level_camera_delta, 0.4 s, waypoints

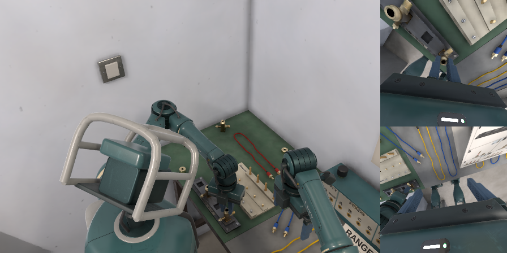R 200 829 594, 0 100 0, 39 0 -92, 110. L 42 1025 781, 0 100 0, 89 0 -45, 17. Base. Camera 1096, -5 64 77, 100 8 0

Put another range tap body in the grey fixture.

R500500500 L500500500500500500515
